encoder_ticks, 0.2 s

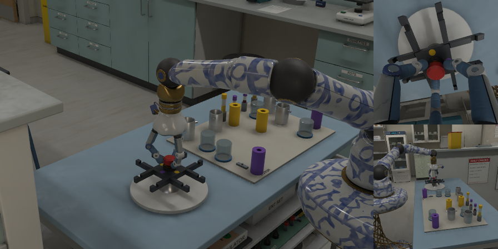R joints -74 62 -70 81 59 77 137, 494 323 105, 0 0 -100, -71 -71 0, 34, tips 0 -25 145, 21 13 145, -22 12 145. Torso joints 527. Base. Camera -310 1124 764, 61 -66 -44, -72 -69 3
1203,2757,1253,2975,2716,2919,3601,34,0,-25,145,21,13,145,-22,12,145,527,0,0,2048

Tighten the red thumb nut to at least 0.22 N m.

1206,2748,1265,2978,2705,2910,3536,35,0,-25,145,21,13,145,-22,12,145,527,0,0,2048
